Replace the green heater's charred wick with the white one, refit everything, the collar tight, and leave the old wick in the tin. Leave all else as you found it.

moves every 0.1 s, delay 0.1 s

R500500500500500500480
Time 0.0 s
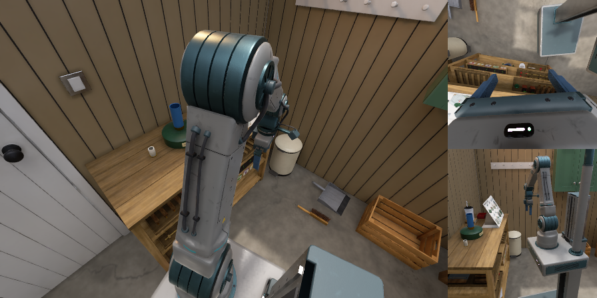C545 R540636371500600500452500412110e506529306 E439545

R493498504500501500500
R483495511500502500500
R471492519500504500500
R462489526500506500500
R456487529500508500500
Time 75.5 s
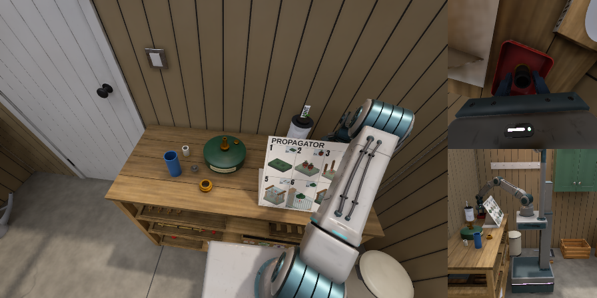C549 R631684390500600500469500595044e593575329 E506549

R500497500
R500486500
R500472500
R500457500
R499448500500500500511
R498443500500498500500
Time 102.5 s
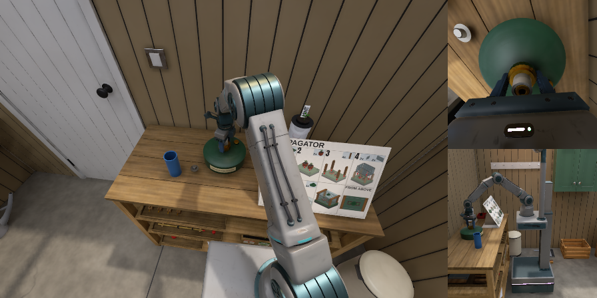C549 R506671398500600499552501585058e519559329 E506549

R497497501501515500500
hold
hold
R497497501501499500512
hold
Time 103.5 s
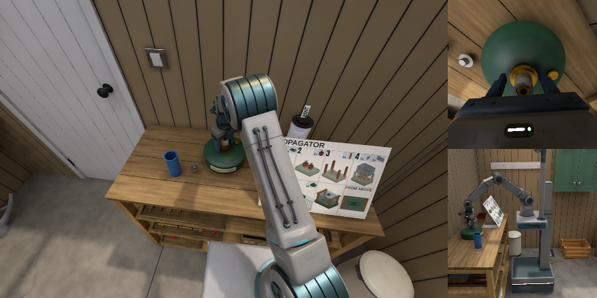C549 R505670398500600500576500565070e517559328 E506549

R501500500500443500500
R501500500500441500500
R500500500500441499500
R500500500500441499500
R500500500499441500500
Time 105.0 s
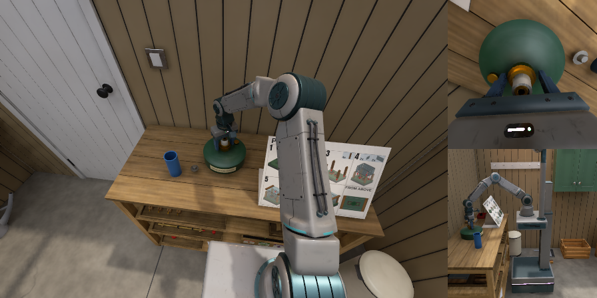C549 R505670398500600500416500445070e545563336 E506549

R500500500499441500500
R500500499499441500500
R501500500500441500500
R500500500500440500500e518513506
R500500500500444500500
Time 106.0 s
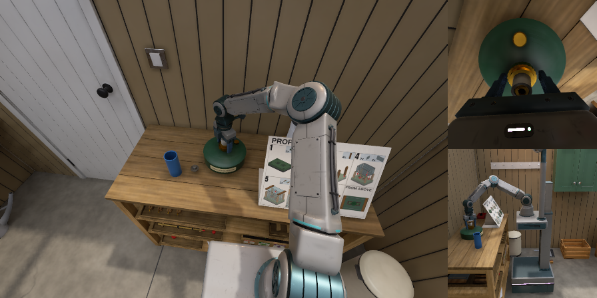C549 R505670398500600500556500417070e558571340 E506549

R500500500500500500460
R500500500500500500490
R500500500500504500490
R500500500500524500490
R500499500500545500500
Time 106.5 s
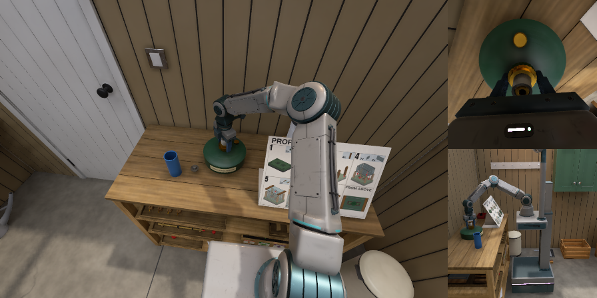C549 R505670398500600500552500415058e557570340 E506549

R500499500500557500500
R500499499500559500500e486489495
R500499499500559500500
R500499499501559500500
R500499499501559500500
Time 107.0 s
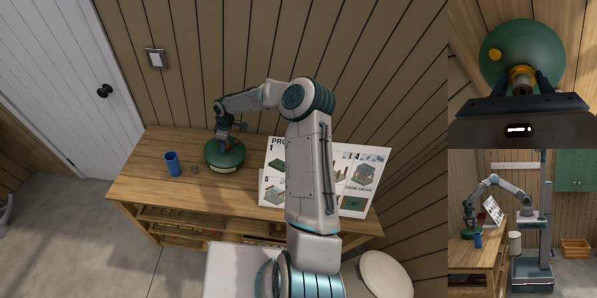C549 R505671398500600500466500406058e551566338 E506549

R500499499501559500500
R500499498500559500500
R500498498500559500500e483493494
R500498498500559500500
R499498498500560500500
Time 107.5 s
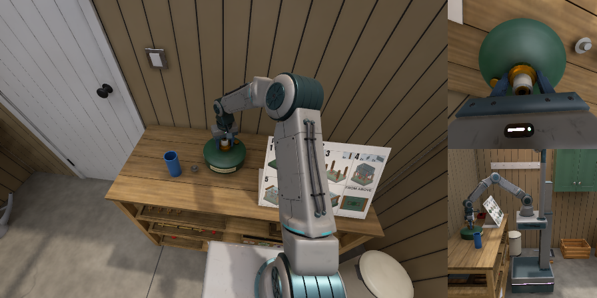C549 R505671398500600500402500482058e542562335 E506549

R499498498500560500500
R499498498500559500500
R498498498500559500500
R498498498501559500500
R498497499501559501500e483496494
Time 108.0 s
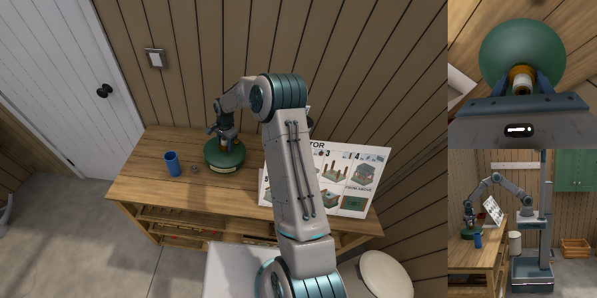C549 R505671398500600500444501583058e529559332 E506549

R498497499501559501500
R497497499501559501500
R497497500501559501500
R497497500501559501500
R497497500501555500500
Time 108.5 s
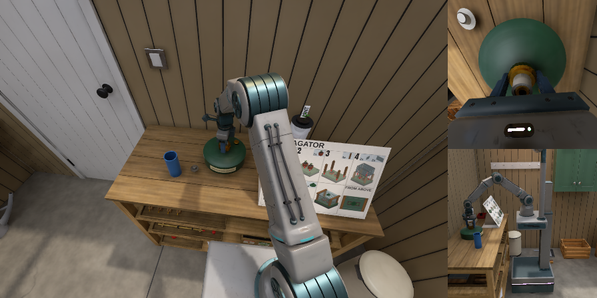C549 R506671398500600499544501590058e520559329 E506549

R497497500501536500500
hold
R498497501501502500500
hold
R498497501501500500512
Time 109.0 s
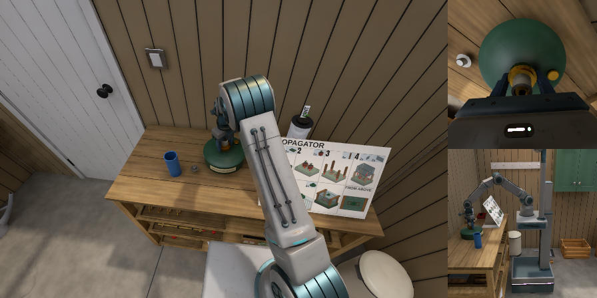C549 R505671398500600499577500564058e516560329 E506549

hold
hold
hold
R500500500500495500500
R500500499500476500500e512498502
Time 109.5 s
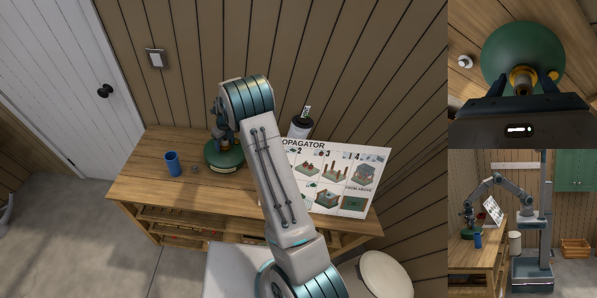C549 R505671398500600500577500564070e516559328 E506549

R500500499500455500500
R501500500500444500500
R500500500500441500500
R500500500500441499500
R501500500500441499500
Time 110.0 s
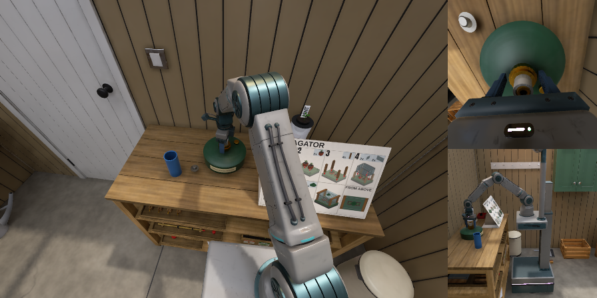C549 R505670398500600500504500600070e526558330 E506549

R500500500499441500500
R500501500499441500500
R501501500499441500500e522503507
R500500499500441500500
R500500500500441500500
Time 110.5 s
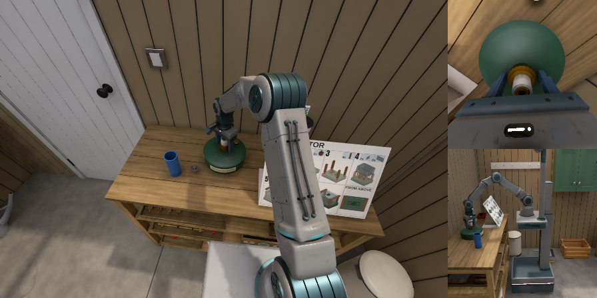C549 R505671398500600500422500562070e533560333 E506549

R500500500500441499500
R500500500500441499500
R500500499499441500500e521508506
R500501499499441500500
R501501500500441500500
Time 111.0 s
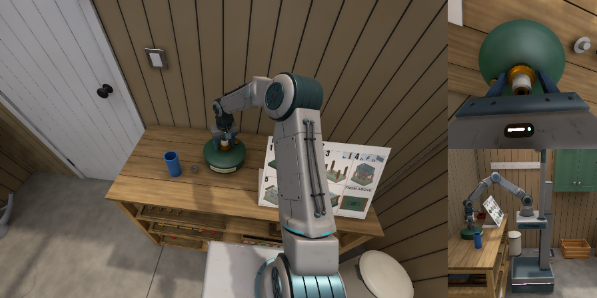C549 R505670398500600500411500454070e545563337 E506549

R500500500500441500500
R500500500500441499500
R500501500500441499500e519512507
R500501500499441500500
R501500500499441500500
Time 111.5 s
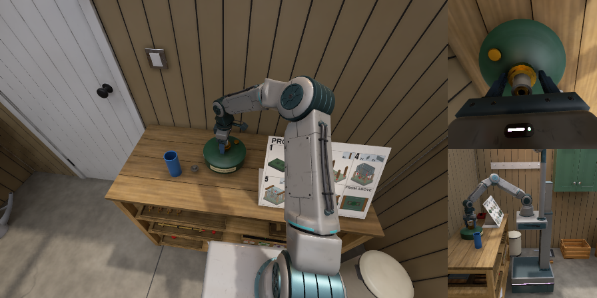C549 R505671398501600500485501401070e552567339 E506549

R500500500500441500500
R499500499500440500500
R500500499500444500500
R501500500500464500500
R500500500500486500500
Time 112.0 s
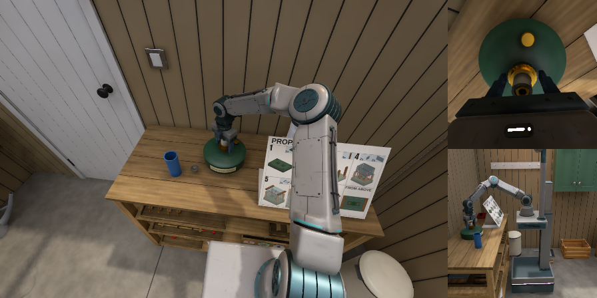C549 R505671398500600500577500437070e560573341 E506549

hold
R500500500500500500460
R500500500500500500460
R500500500500500500460
R500500500500501500490
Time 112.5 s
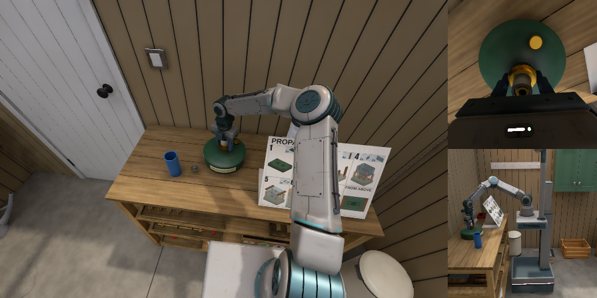C549 R505671398500600500585500447056e561574341 E506549

R500500500500504500490
R500500500500523500490e496497499
R500500500500545500500
R500500500500557500500
R500500500500559500500
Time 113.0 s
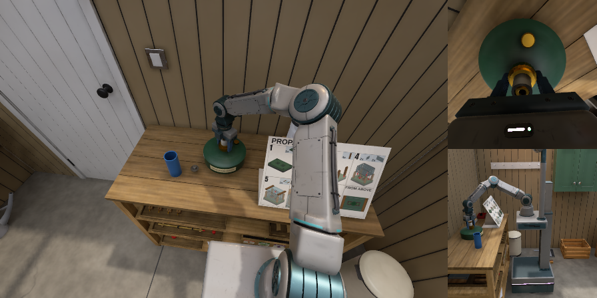C549 R505671398500600500556500417056e557571340 E506549

R500500500501559500500
R500500499501559500500e486489495
R500500499501559500500
R501500499501559500500
R501500499501560500500
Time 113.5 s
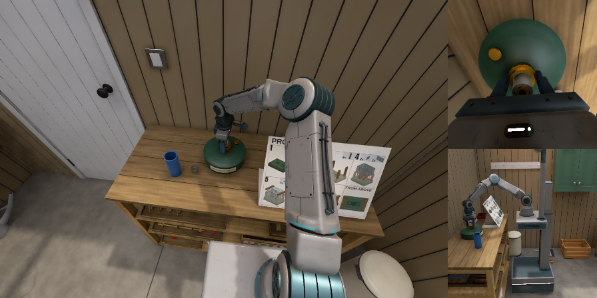C549 R505671398500600500466500406056e551567338 E506549

R500499498501560500500
R500499498501559500500
R500499498501559500500
R500499498500559500500e482494494
R499499498500559500500
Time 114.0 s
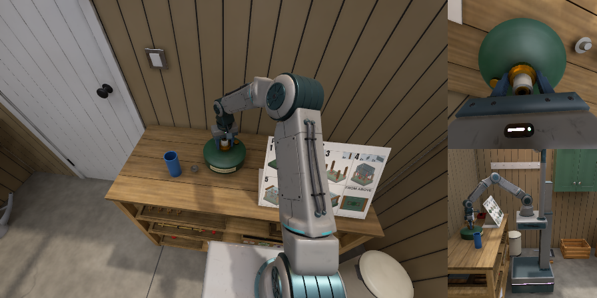C549 R505671398500600500402500482056e541562335 E506549

R499499498500559500500
R499499498500559500500
R499499498500559500500
R498499498500559500500e483497495
R498499498500559500500
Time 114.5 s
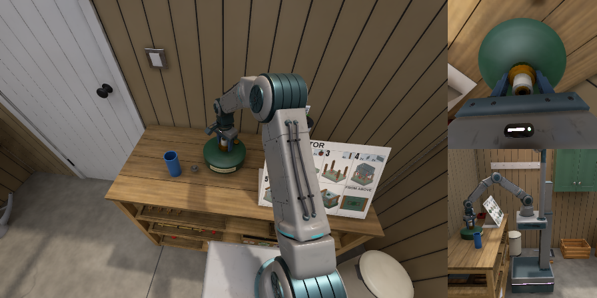C549 R505671398500600500435500576056e532560333 E506549

R498499499501559501500
R498499499501559501500
R497499499501557500500
R497498500501545500500
R497498500501531500500
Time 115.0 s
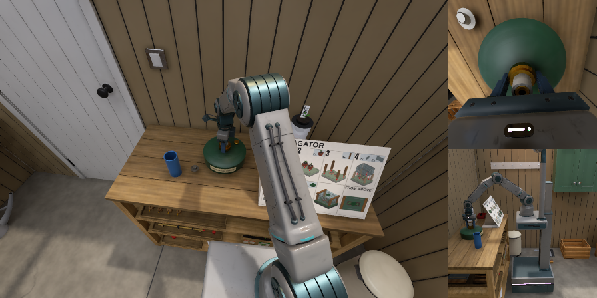C549 R505671398500600499533501594056e522559330 E506549

R497498500501520500500
R498498500501514500500
R498498500501509500500
hold
hold
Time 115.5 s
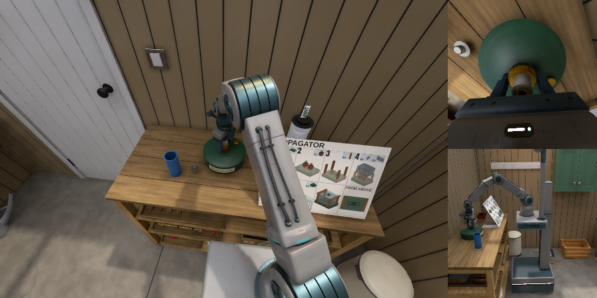C549 R505671398500600500563500578056e519559329 E506549

R500498500501502500516
hold
R500498500500502500500
hold
R501499500
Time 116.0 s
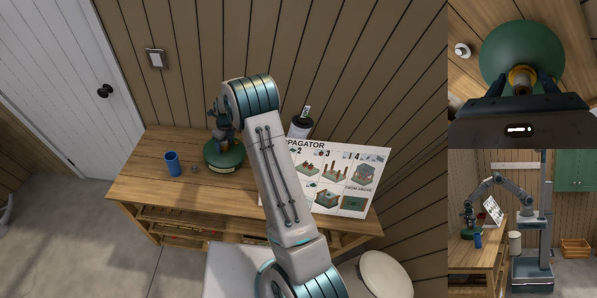C549 R505671398500600500564500577072e519559329 E506549

R500487500
R500473500
R499458499500499500500
R496452497500496500470
R481465489500486500500
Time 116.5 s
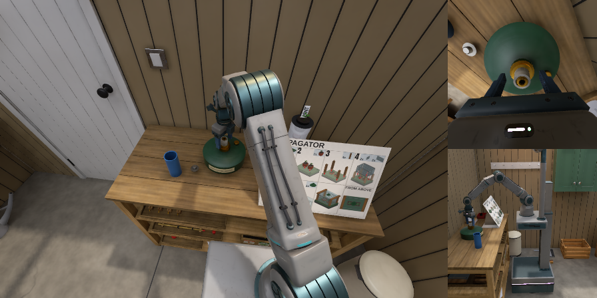C549 R505659398500600500564500577072e520553323 E506549

R465486480500475500500
R456509475500466500500
R456522475500462500500e492503499
R459531476499460500500
R461534477499460499500
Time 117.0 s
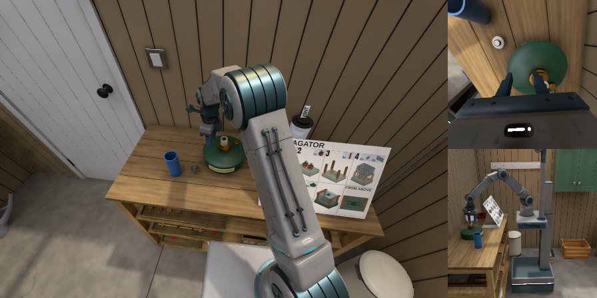C549 R489656389500600501525499597042e517550320 E506549

R463536478500462500500
R466537480500466500500
R477533486500476500500
R486526492500486500500
R494514497
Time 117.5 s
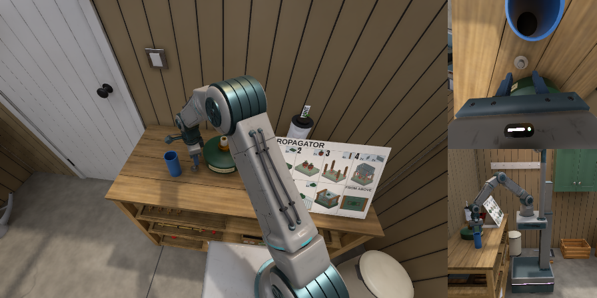C549 R471674378501600500464500593042e510558324 E506549

R499505499
hold
hold
hold
R500509500
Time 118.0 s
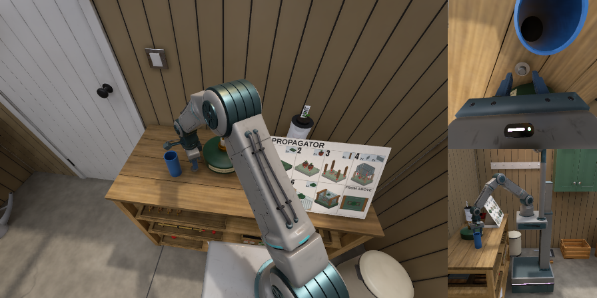C549 R470678378500600500460500592042e508560325 E506549

R500517499
R500520499
R501515500
R501508500
hold
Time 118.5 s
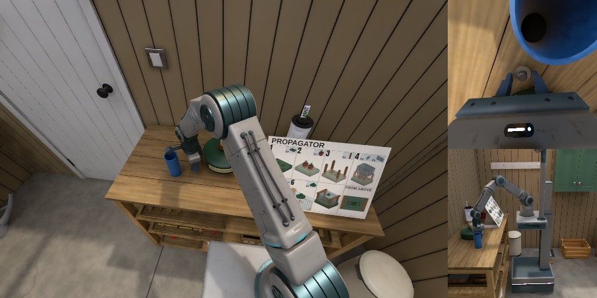C549 R470685377500600500460500592042e507564327 E506549

hold
R500499500500500500460
R500499500500500500460
R500500500500500500460
R500500500500500500482
hold
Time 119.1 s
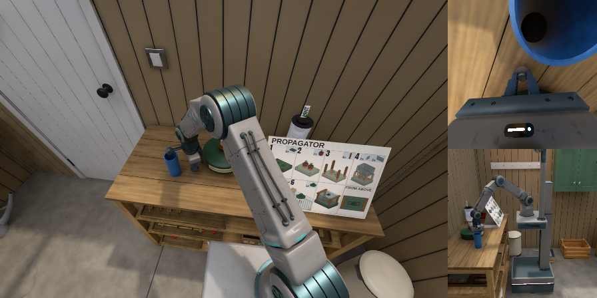C549 R470685377500600500460500592018e507564327 E506549

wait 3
R500488500500499500500
R500475500500497500500
R502460501500492500500
R505453502500487500500
R511450506500483500500e525476491
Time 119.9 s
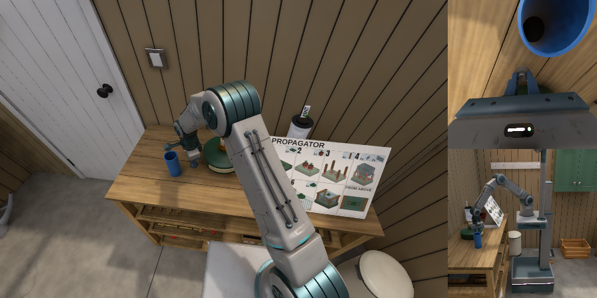C549 R470676378500600500455500589018e509559324 E506549

R518453510500480500500e528480494
R527459516500479500500
R533465519499478500500
R537471522499478500500
R541477524500478500500
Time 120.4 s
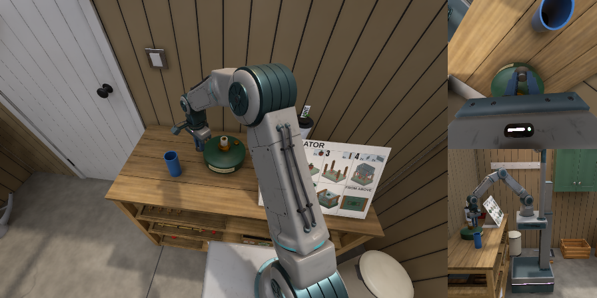C549 R482652385500600500425500566018e526549321 E506549

R543481525500479499500
R542485525500481499500
R537493523500486500500
R530501518500490500500
R517507510
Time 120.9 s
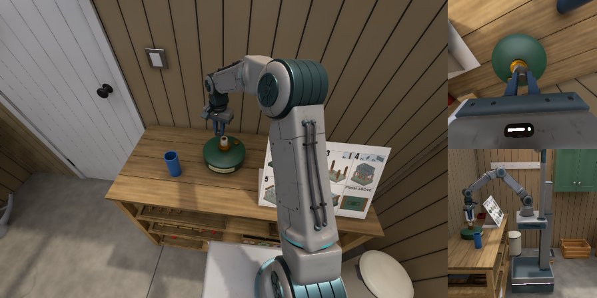C549 R502645397500600500408500539018e537550324 E506549

R506510503500498500500
R500507500
hold
R500500500
hold
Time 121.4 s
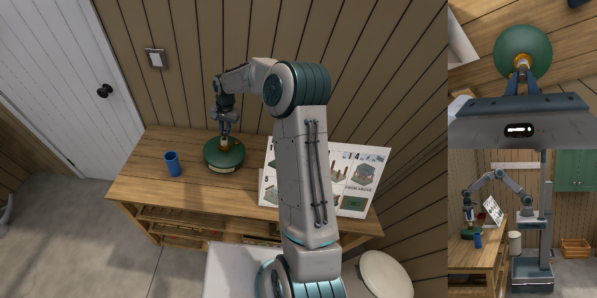C549 R505648399500600500407500536018e537551326 E506549

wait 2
R499503499
R498506498
R498509498
R499510499
R500510500
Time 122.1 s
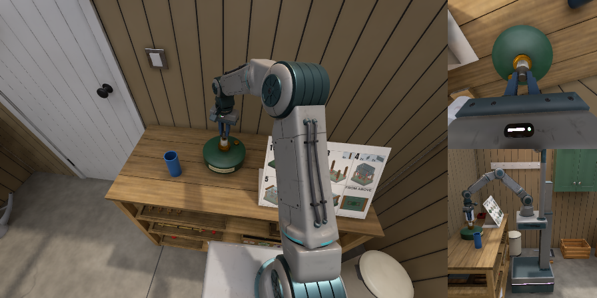C549 R505651398500600500407500536018e537552327 E506549

R500510500
R500509500
R500508500
R500505500
hold
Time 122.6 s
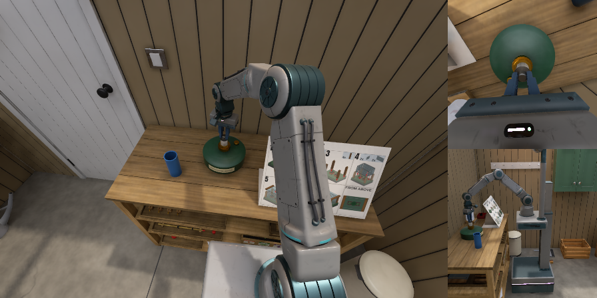C549 R505655398500600500407500536018e536553328 E506549

hold
R500502500500500500524
hold
hold
hold
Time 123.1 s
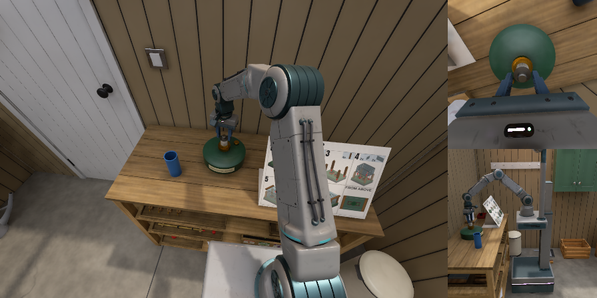C549 R505656398500600500407500536042e536553328 E506549

R499492499
R497480499
R485474494500497500540
R466478486500494500500
R451488481500491500500
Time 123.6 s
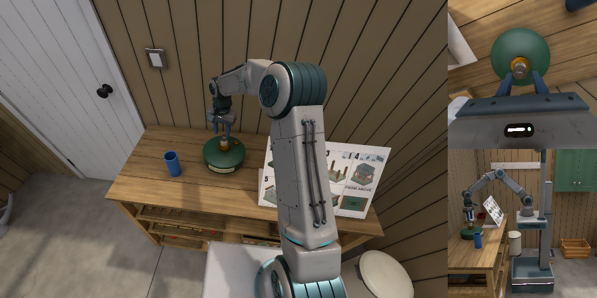C549 R498648396500600500405500532072e534550325 E506549

R445494479500489500500
R446498479500488500500
R445499479500487500500e478505499
R445500479500487500500e477508501
R446502479500487500500
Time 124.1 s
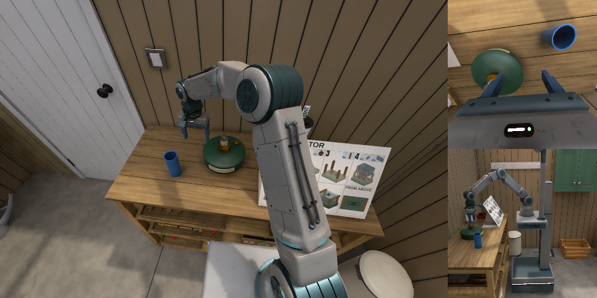C549 R473646386500600500401500514082e525551323 E506549

R447507479500488500500
R448514479500489500500
R458520484500491500500
R474523490500494500500
R490519496500497500500
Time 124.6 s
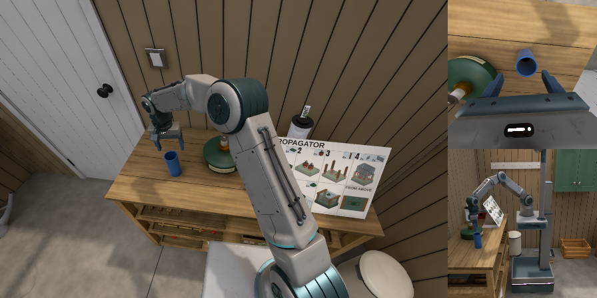C549 R448653376501600500400501494082e510559324 E506549

R498510499
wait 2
R500500500
hold
R500506500
R500516499
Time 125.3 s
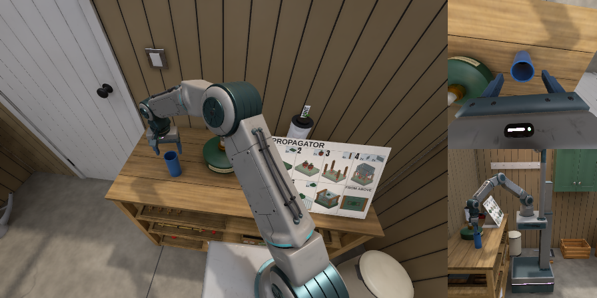C549 R447656376500600500400500493082e508560325 E506549

R500525499
R500529500
R501526500
R501520500
R500511501
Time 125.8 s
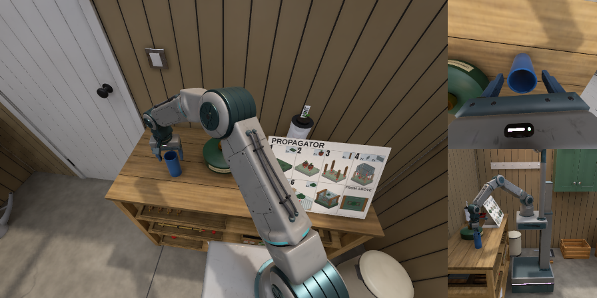C549 R447667375500600500400500493082e506565327 E506549

R500505500
hold
hold
R500499500500500500460
R500500500500500500460
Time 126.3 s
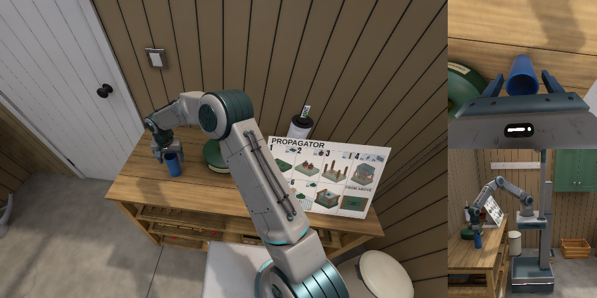C549 R447670376500600500400500493082e506566328 E506549

R500500500500500500460
R501500500500500500490
R501500500500500500490
R501500500500500500490
hold
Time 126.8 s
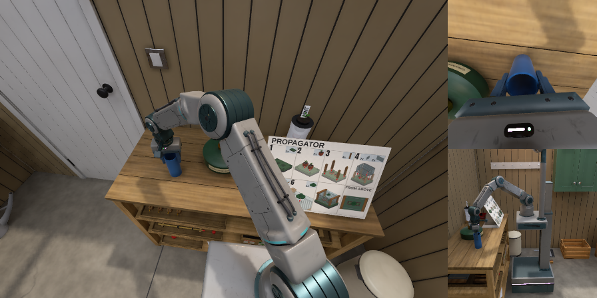C549 R447670376500600500400500493057e506566328 E506549

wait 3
R502488501
R507475503
R518463507
R530461511
R538462514e531478496
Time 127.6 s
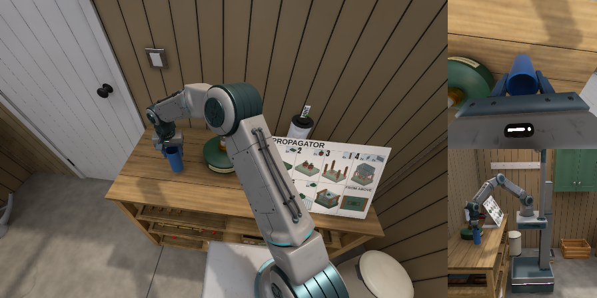C549 R454658378500600500400500493057e512559326 E506549

R540464515
R542465516
R542466516
R542467516
R542467516
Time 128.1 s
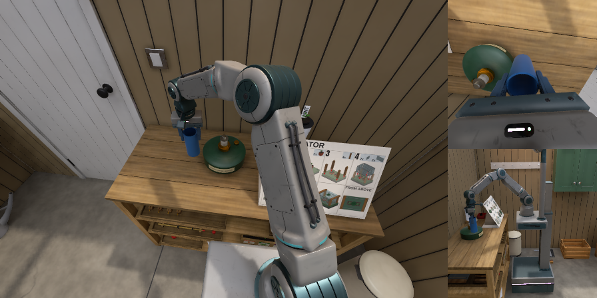C549 R475640386500600500400500493057e526550322 E506549

R542467516
R542467516
R543469517
R543474517
R539490514
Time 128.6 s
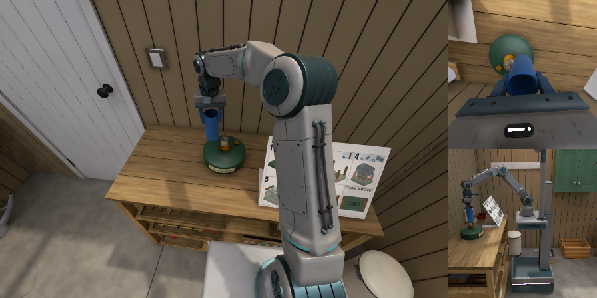C549 R494626394500600500400500493057e535545320 E506549

R530505511
R517514506
R506513503
R500507500
hold
